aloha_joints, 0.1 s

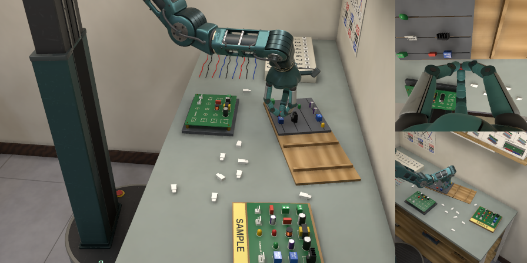R joints 27 37 58 40 -94 92, 555 -158 78, 0 0 -100, -43 -90 0, 4, tips 0 -11 152, 9 5 152, -9 5 152. Torso joints 742. Base. Camera 357 -1232 715, -4 84 -55, 100 2 -4
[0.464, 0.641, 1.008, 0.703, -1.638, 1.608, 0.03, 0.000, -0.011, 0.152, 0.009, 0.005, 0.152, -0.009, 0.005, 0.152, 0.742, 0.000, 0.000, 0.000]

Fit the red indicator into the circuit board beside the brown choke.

[0.467, 0.477, 1.362, 0.716, -1.761, 1.764, 0.00, 0.000, 0.001, 0.146, -0.006, -0.003, 0.142, 0.007, -0.004, 0.142, 0.742, 0.000, 0.000, 0.000]
